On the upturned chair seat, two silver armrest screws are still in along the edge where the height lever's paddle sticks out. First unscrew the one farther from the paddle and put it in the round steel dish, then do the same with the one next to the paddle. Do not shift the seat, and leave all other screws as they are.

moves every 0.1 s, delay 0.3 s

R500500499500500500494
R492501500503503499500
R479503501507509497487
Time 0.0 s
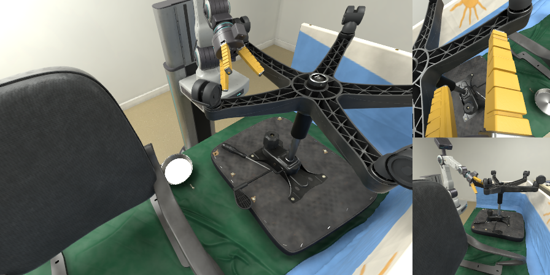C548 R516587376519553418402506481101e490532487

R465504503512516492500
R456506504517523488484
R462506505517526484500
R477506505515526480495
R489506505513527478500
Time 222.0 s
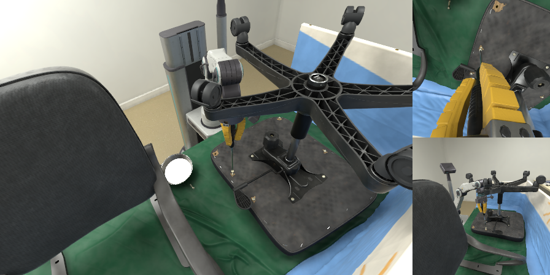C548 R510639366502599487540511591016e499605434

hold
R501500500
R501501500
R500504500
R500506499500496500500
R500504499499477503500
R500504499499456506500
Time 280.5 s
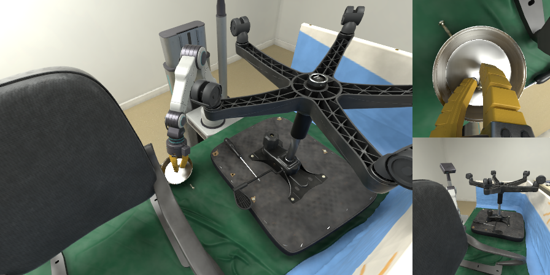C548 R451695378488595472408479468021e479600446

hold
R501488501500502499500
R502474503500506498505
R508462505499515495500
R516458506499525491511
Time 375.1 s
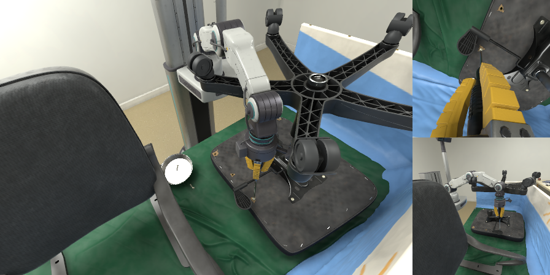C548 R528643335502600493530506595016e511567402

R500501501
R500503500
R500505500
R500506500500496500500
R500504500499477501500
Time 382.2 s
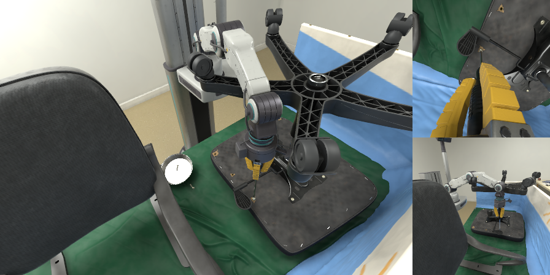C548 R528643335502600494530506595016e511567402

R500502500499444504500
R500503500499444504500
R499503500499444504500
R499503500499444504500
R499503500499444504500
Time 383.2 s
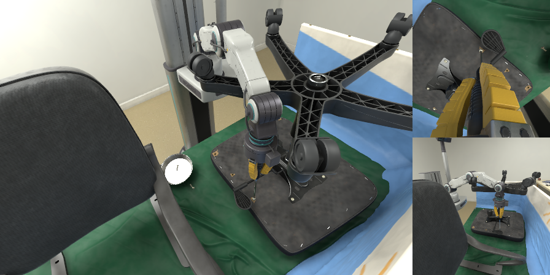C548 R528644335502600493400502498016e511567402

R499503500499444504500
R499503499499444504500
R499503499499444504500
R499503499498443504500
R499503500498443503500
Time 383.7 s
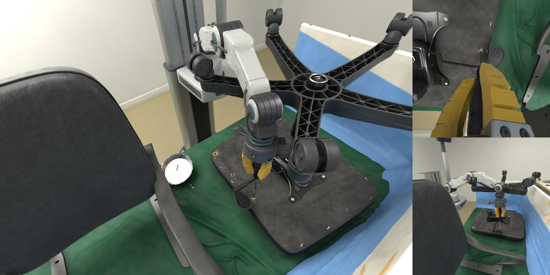C548 R528644335502600493451495413016e511568402

R499503499498444504500
R499503499498444504500
R499503499498444504500
R499503499498444504500
R500503498499443504500
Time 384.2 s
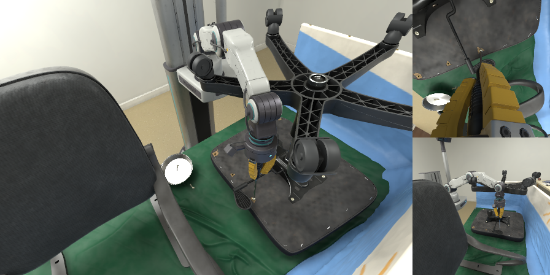C548 R528644335502600493551493414016e511567402

R500503498499447504500
R500503499499467502500
hold
R500503500499497500500
hold
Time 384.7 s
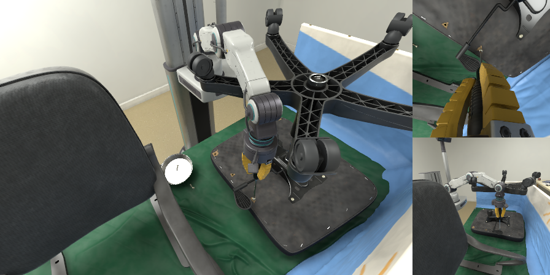C548 R528644335502600494599498488016e511568402

R500503499
R500502499500501500500
R500498499500506499500
R500494500500513499500
R500494500500530498500
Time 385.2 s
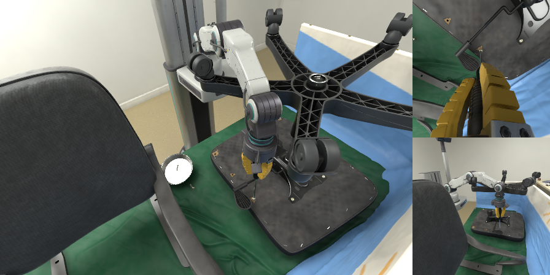C548 R528644335502600493600498499016e511567402

R499496500500546497500
R499499500501553496500
R500499500501554496500
R500500501501554496500
R500499501501554496500
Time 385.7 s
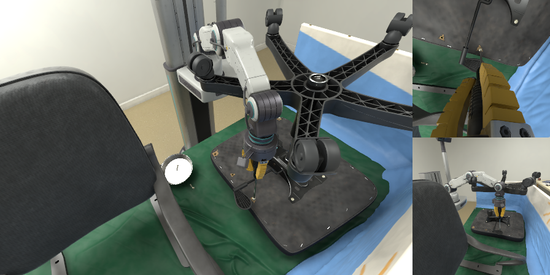C548 R528642335502600493585495448016e511566402

R500499500501554496500
R500499500502554496500
R499500500502554496500
R499500500501554496500
R499500501501554496500
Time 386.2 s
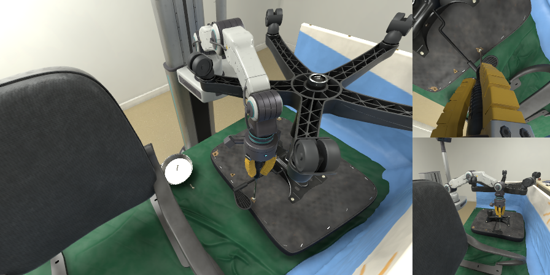C548 R528642335502600493501493400016e511566403

R500499501502554496500
R500499500502554496500
R500500500501554496500
R500499501501555496500
R500499501501555496500
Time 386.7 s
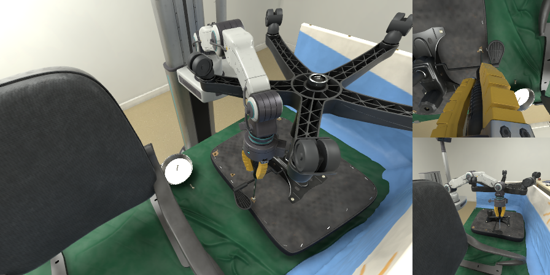C548 R528642335502600494415498447016e511567402

R500499500501554497500
R499500500501554497500
R499500500501554496500
R500499500501554496500
R500499501501554496500
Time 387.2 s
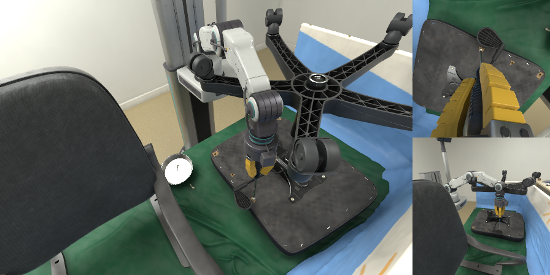C548 R528642335502600494411504545016e511567402

R500500501501555496500
R499499500501555496500
R499499500501550497500
R500499500501531498500
R500500500500512499500
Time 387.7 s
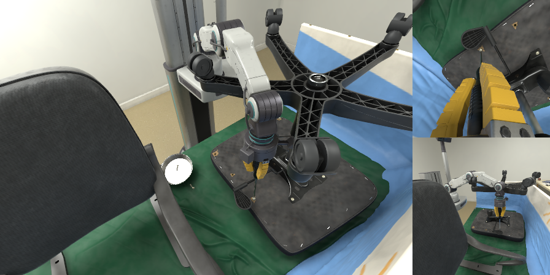C548 R528642335502600493492507599016e511567402

hold
R499499501
hold
hold
R500501500
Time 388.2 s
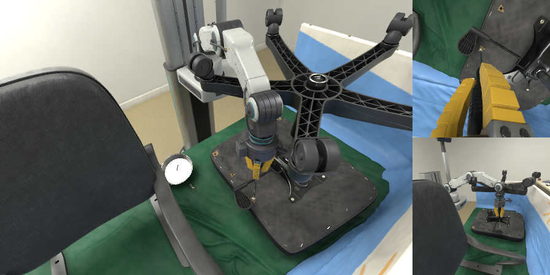C548 R528642335502600493531506595016e511567402

R500503500
R500505500
R500505500500496500500
R500504500499477501500
R500503500499456503500
R500503500499446504500
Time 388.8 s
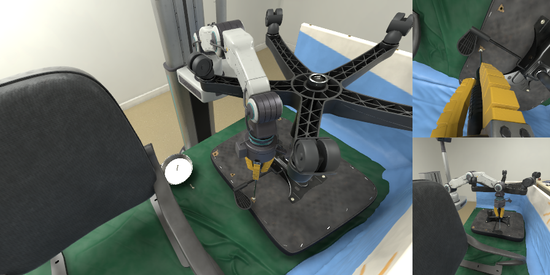C548 R528643335502600493530506595016e511567402

R500503500499444504500
R499503500499444504500
R499503500499444504500
R499503500499443504500
R499503500499443504500
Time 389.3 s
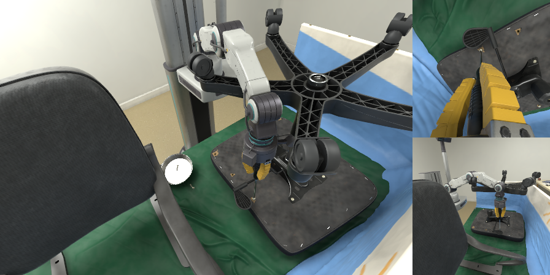C548 R528644335502600493458507590016e511568402

R499503500499443504500
R499503500499444504500
R499503500499444504500
R499503499499443504500
R499503499499443504500
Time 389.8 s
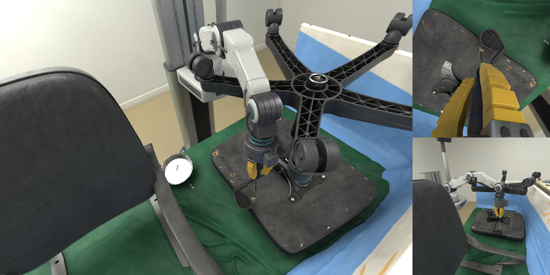C548 R528644335502600493400502509016e511567402

R499503500499443504500
R499503500499444504500
R499503499498444504500
R499503499498443504500
R499503499498443504500
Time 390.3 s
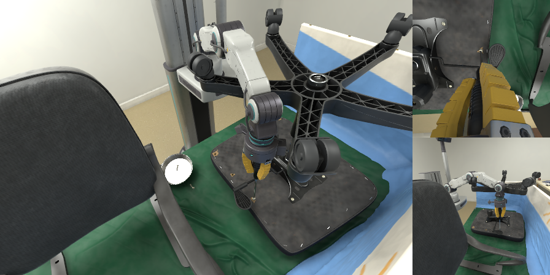C548 R528644335502600493442496419016e511568402

R499503499498443504500
R499503499498443504500
R499503499498444504500
R499503499498444504500
R500503499499443504500
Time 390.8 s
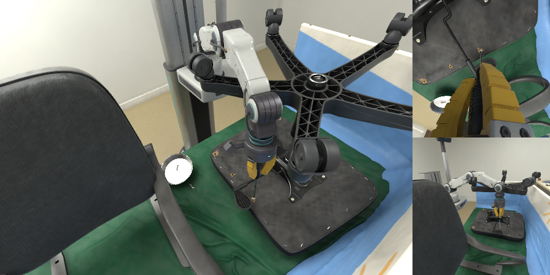C548 R528643335502600493541493409016e511567402

R500503499499447504500
R500503499499467502500
R500503500499487501500
hold
hold
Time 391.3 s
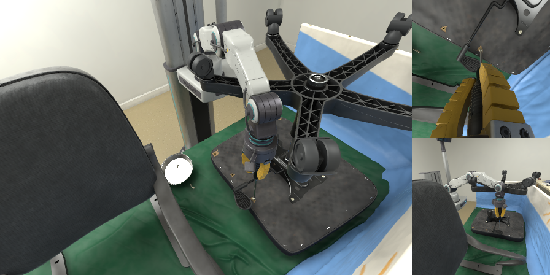C548 R528643335502600493599498488016e511568402

R500499499500505500500
R500495500500513499500
R500494500500530498500
R499496500500546497500
R499498500501553496500
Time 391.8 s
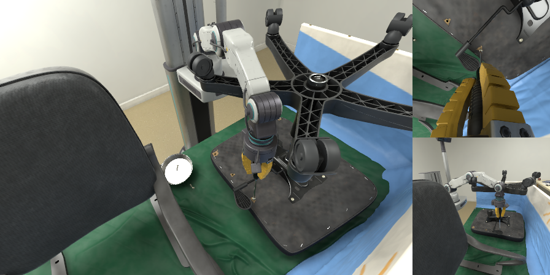C548 R528643335502600493600498496016e511567402

R499499500501554496500
R500499501501554496500
R500499501501554496500
R500499500502554496500
R500500500502554496500
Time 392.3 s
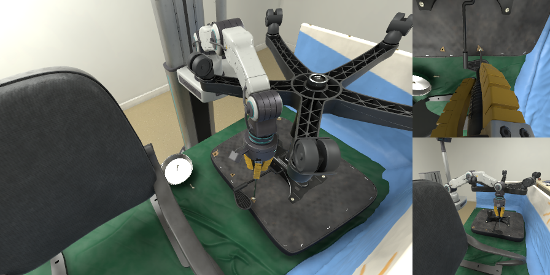C548 R528642335502600493566493425016e511566403

R500500500501554496500
R499500501501554496500
R499499501502554496500
R500499500502554496500
R500500500501555496500
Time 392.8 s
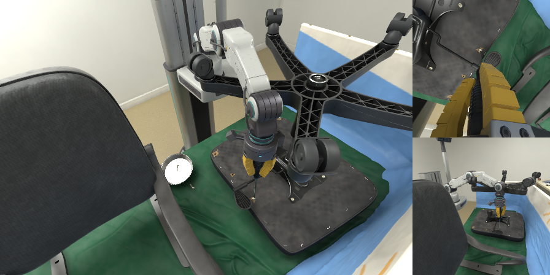C548 R528642335502600493471494405016e511566402

R500500501501555496500
R499499501501554496500
R500499500501554497500
R500499500501554497500
R500500500501554497500
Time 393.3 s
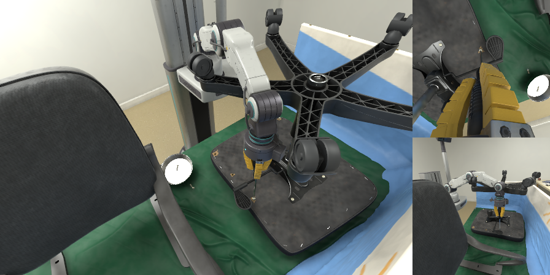C548 R528642335502600493403500476016e511567402

R499500500501554496500
R499500501501555496500
R500499501501555496500
R500499500501554496500
R500499500501554496500
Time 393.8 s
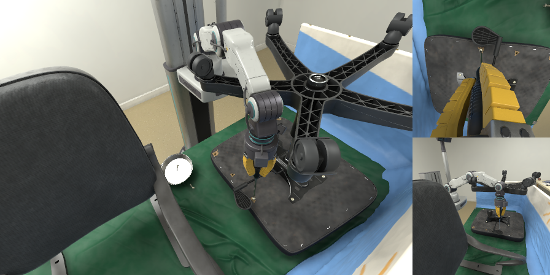C548 R528642335502600494428505569016e511567402

R499499500501551497500
R500499501500532498500
R500500501500511499500
hold
hold
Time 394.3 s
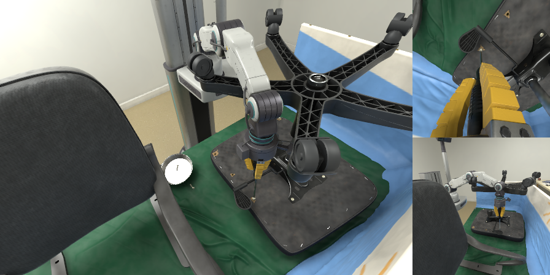C548 R528642335502600494521506598016e511567402

R499501500500500500500
R499502499
R499504499
R500505500500496500500
R500504500499477501500
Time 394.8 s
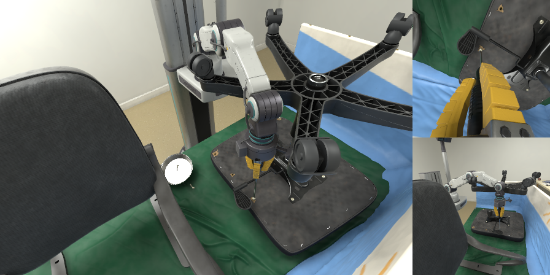C548 R528642335502600493530506595016e511567402

R499503500499456503500
R499503500499446504500
R499503500499445504500
R499503500499444504500
R499503500499444504500
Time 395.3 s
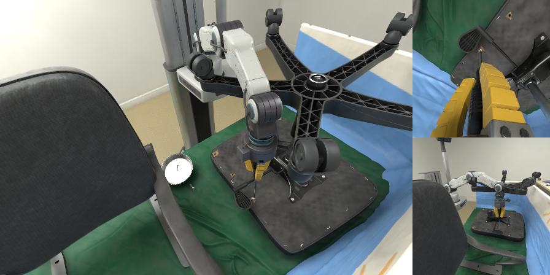C548 R528643335502600493497507600016e511568402

R499503500499444504500
R499503499499443504500
R499503499499443504500
R499503499499444504500
R498503500499444504500
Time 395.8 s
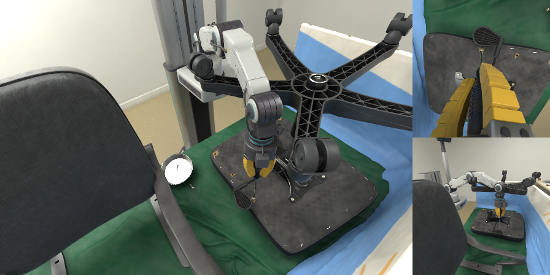C548 R528643335502600493413505549016e511567402

R498503500499444504500
R498503499499444504500
R498503499499443504500
R498503499498443504500
R498503499498444503500
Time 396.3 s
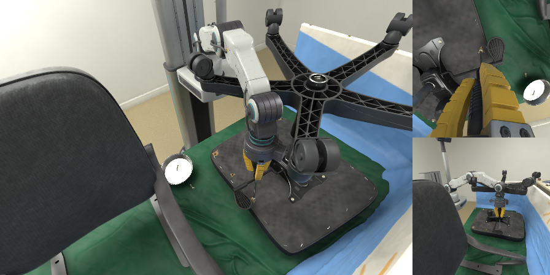C548 R528643335502600493414498449016e511568402

R498503499498444504500
R499503499498444504500
R499503499498443504500
R499503498498443504500
R499503498498444504500
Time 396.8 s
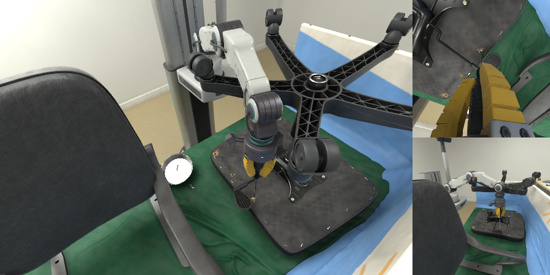C548 R528643335502600493501493400016e511567402

R499503499498444504500
R499503499498444504500
R499503499499447503500
R499503498499466502500
hold
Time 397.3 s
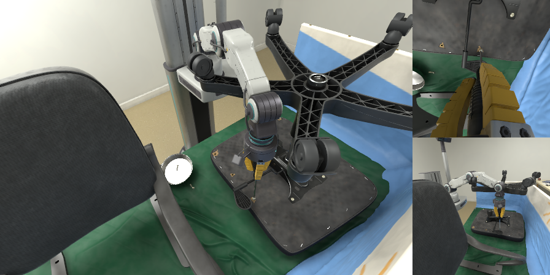C548 R528643335502600493587495450016e511567402

hold
hold
R499499499499505499500
R499494500500513499500
R499494499500530498500
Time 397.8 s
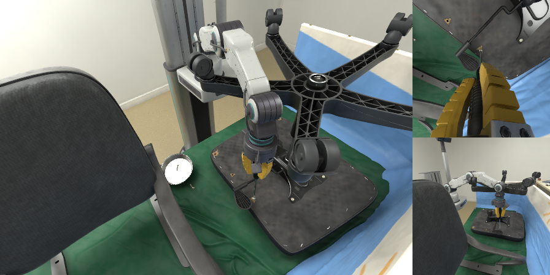C548 R528643335502600493600498498016e511568402

R499496500500546497500
R500499501501553496500
R500499500501554496500
R500499500501554496500
R500499500501554496500
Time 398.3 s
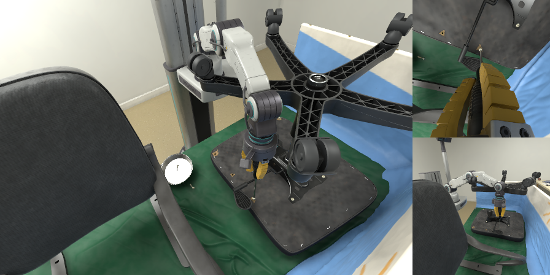C548 R527642335502600493590495457016e511566402

R500499501502554496500
R500500501502554496500
R499500500501554496500
R499500500501554496500
R499499501502554496500
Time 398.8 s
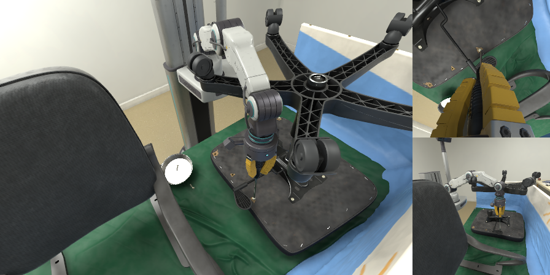C548 R528642335502600493511493401016e511566402

R500499501502554496500
R500500500501554496500
R500500500501555496500
R500499501501555496500
R500499501501554497500
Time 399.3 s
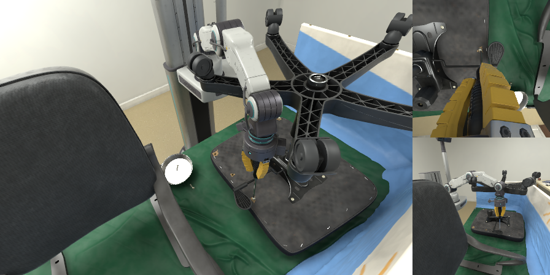C548 R528642335502600493421497439016e511567402

R500499500501554497500
R499500500501554497500
R499500500501554497500
R500499500501554496500
R500499500501555496500
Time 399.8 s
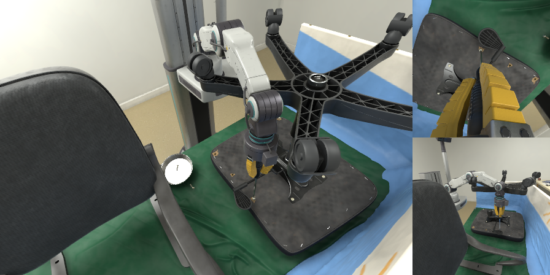C548 R528642335502600494407504536016e511567402

R500499501501555496500
R499500501501554496500
R500499500500550497500
R500499500500532498500
hold
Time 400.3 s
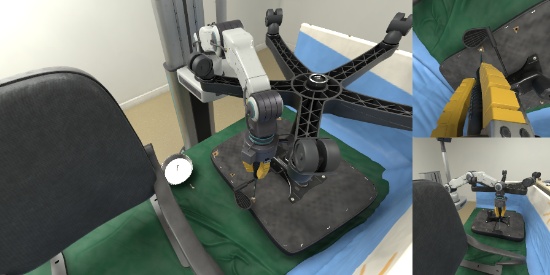C548 R528642335502600494482506598016e511567402

hold
R499499500500500500500
R499500500
R499501501
R500502501
R500504501
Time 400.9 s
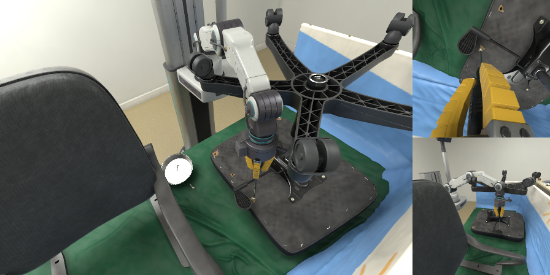C548 R528642335502600493530506595016e511567402

R500506500500496500500
R499504500500477502500
R499503500500457503500
R499503500499447504500
R499503500499444504500
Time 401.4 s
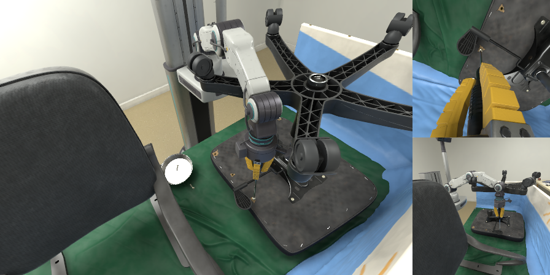C548 R528643335502600493528506596016e511567402

R499503500499443504500
R499503500500443504500
R499503500500444504500
R498503500499444504500
R498503501499443504500
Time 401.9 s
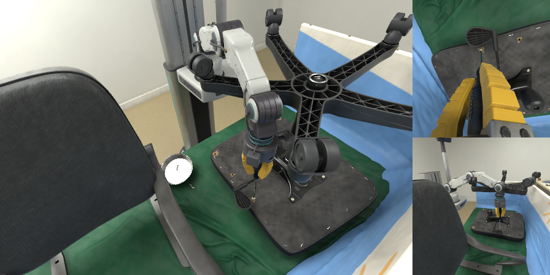C548 R528643335502600493440507580016e511567402

R498503500499443504500
R498503500499444504500
R498503500499444504500
R498503499499443504500
R499503499499443504500
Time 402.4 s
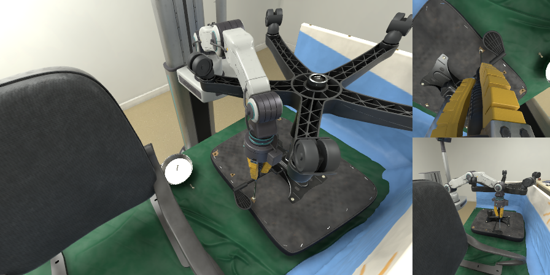C548 R528643335502600493401501488016e511567402

R499503499499444504500
R498503499499444504500
R498503499498443504500
R499503500498443504500
R499503499498444504500
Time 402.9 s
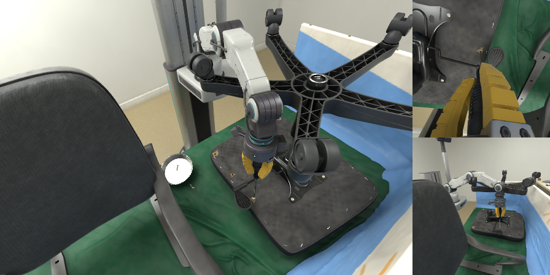C548 R528643335502600493460494409016e511567402

R499503499499444504500
R499503499499443504500
R499503499498443504500
R499503499498444504500
R499503499499448504500
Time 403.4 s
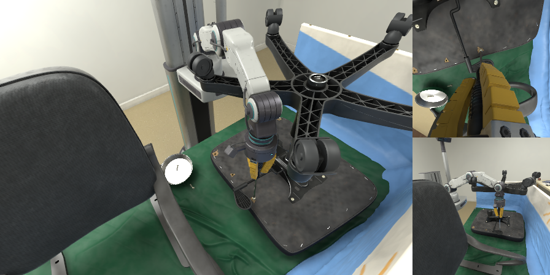C548 R528643335502600493559493419016e511567402

R499503499499467502500
R499503500499487501500
hold
R499503499500499500500
hold
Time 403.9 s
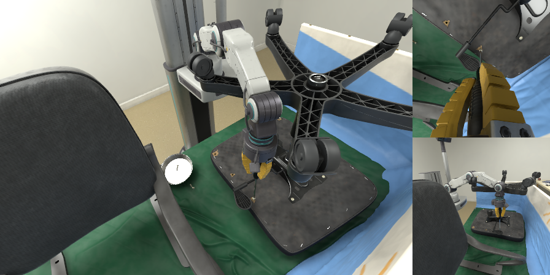C548 R528643335502600493600498496016e511567402

hold
R499499500500505500500
R499494500500513499500
R499494500500530498500
R499496500501546497500
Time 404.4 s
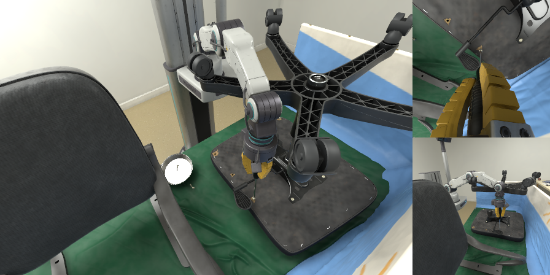C548 R528643335502600493600498498016e511567402

R500499500501553496500
R500500500501554496500
R500499500501554496500
R500499501501554496500
R500500501501554496500
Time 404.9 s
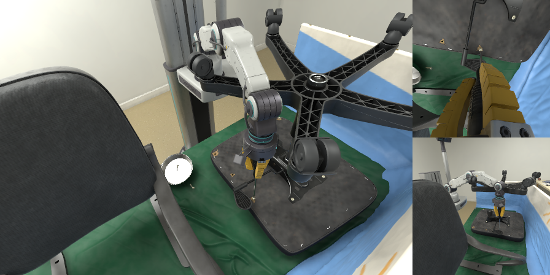C548 R527642335502600493580494440016e511566403

R500500500502554496500
R499500500502554496500
R499499500501554496500
R499499501501554496500
R500499501502555496500
